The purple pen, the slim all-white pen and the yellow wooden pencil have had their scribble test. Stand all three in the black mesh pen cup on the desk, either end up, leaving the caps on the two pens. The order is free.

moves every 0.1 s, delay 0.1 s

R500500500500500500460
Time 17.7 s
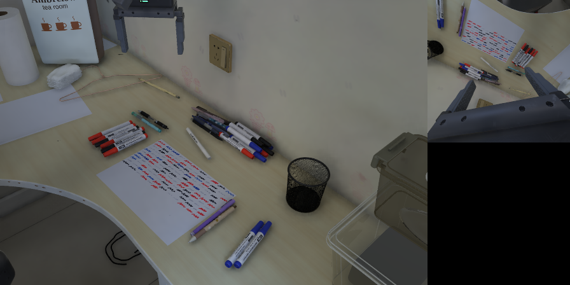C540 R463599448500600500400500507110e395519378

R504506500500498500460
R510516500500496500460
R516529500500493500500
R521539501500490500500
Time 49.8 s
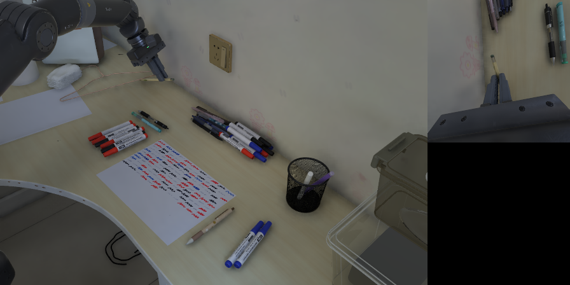C540 R455662526547587487441520422006e400584441

R508492484495501494500
R510490481495501494500
R513482475493502492500
R518473467492502489500
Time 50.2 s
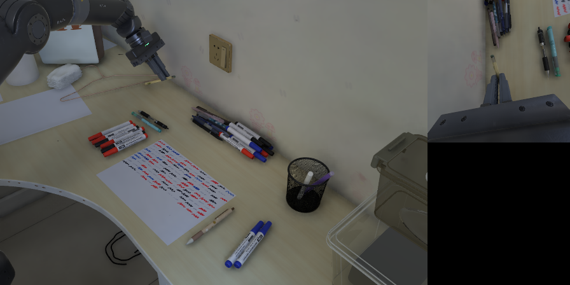C540 R459658519555581480442520421006e398578440

R522466462491502488500
R525463459491502488500e498470486
R528465457491503489500
R531468456491502490500
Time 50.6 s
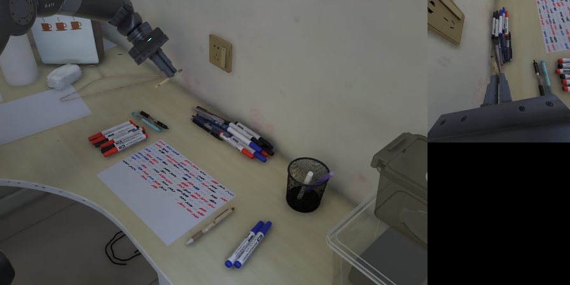C540 R468644504566568469443520420006e397566434

R532471456492502491500
R534472456493502491500
R535473456494502492500
R535475456495501493500
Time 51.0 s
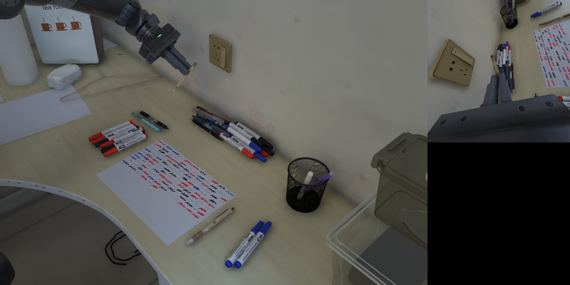C540 R480634489573557462443519420006e397558429

R536477456496501494500
R536479456496501495500
R537480456496501495500
R537482456496501495500
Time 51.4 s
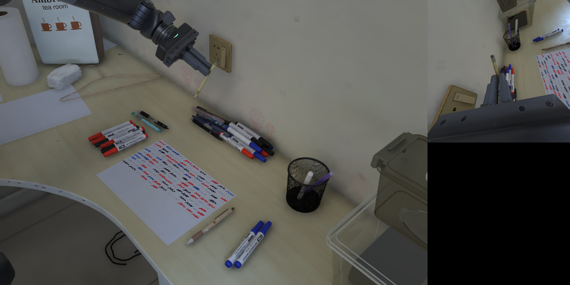C540 R497624469577547457444519419006e400549421

R537484456496501496500
R538485456497501496500
R538487456497500496500
R538489455498500497500
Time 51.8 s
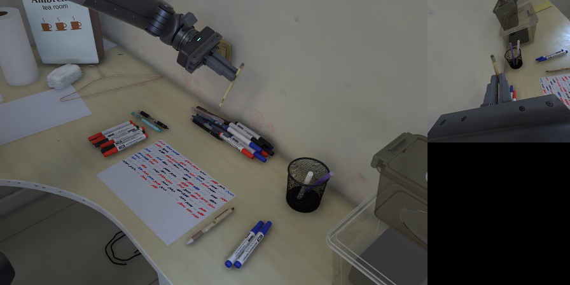C540 R513617451579540454444519419006e404546415

R538491455498500497500
R538491455498501497500
R538495455497501497500e518500487
R538496454498500497500
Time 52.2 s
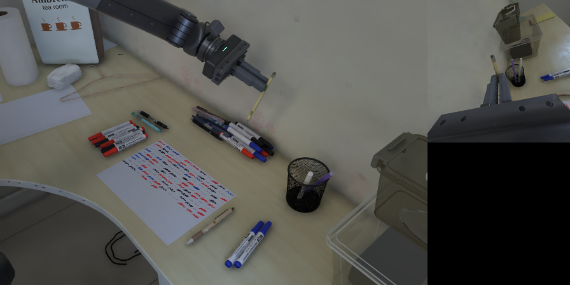C540 R528614433580535452444518419006e410544410

R538498454498500498500
R537499456498500498500
R535501459498500498500
R530501464499500498500
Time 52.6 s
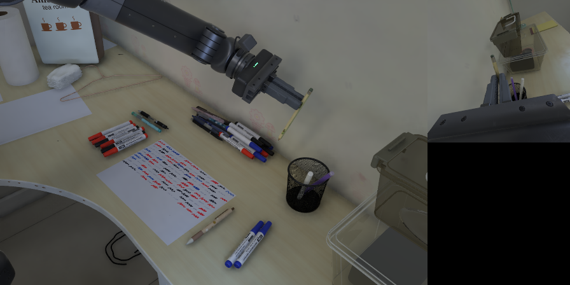C540 R542613417581532451444518419006e416545407

R522501472
R515501481500500499500
R508501491
hold
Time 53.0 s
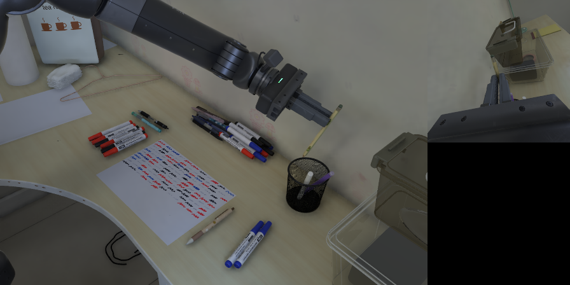C540 R553614405582530451445518419006e422548404

hold
hold
R499510500
R498522501
R498534502
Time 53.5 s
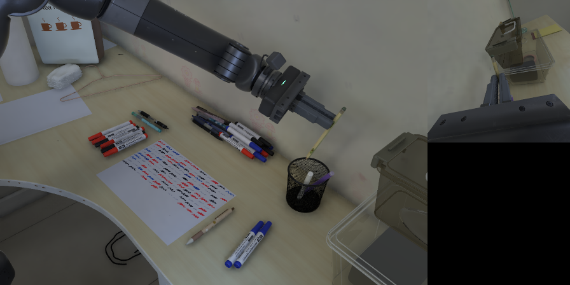C540 R553617405582530451445518419006e423550406

R497539502
R498541501
R498538501
R499531501
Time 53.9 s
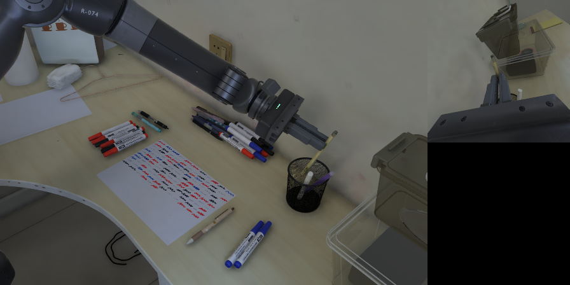C540 R552632405582530451445518419006e426558411

R499524500e507513505
R500515500e506509502
R500509499500500500516e504505501
R500504501
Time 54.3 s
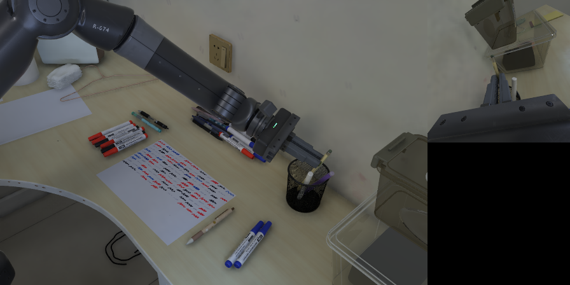C540 R552641405582529451444518419006e428562413

hold
hold
hold
hold
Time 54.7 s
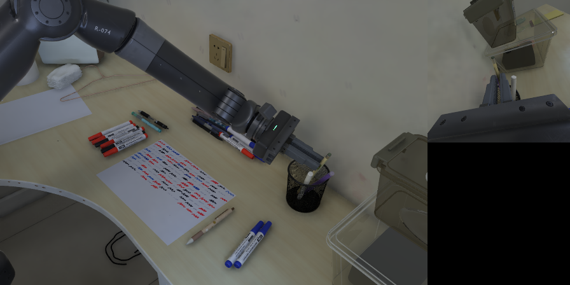C540 R552642405582529451445518419017e428562413

hold
hold
R493496504500500500512
R485491509
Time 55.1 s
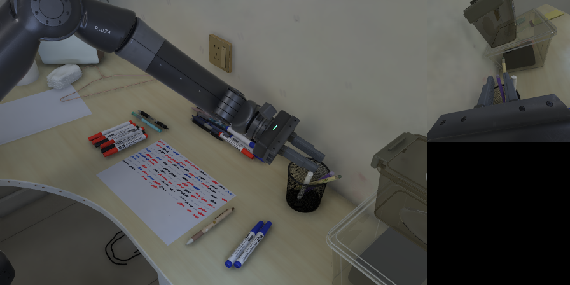C540 R552642405582529451445518419026e427562413

R477484515
R474478516
R472472518
R473468516
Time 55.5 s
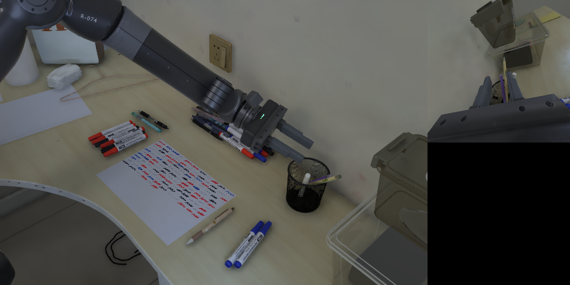C540 R542635411582529451445518419034e419554413

R477468514
R481470512
R486477508
R490484507
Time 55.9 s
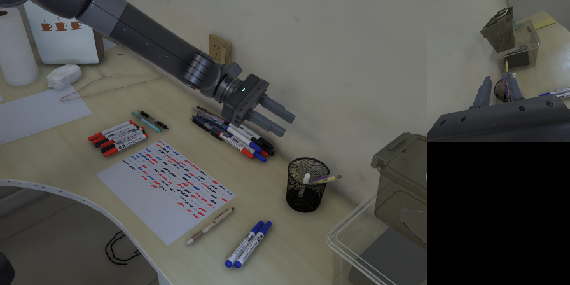C540 R534624416582529451445518419034e413547411

R496492503
hold
hold
hold
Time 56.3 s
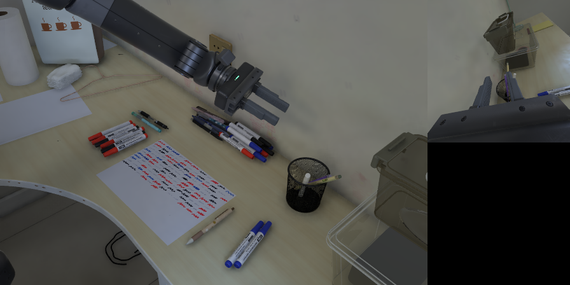C540 R531619418582530451445518419034e410544410

hold
hold
hold
hold
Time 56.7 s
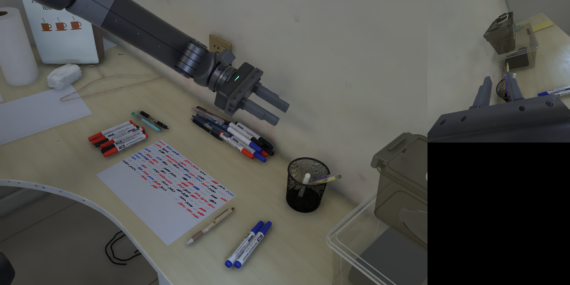C540 R531620418582529451445518419034e410544410

hold
hold
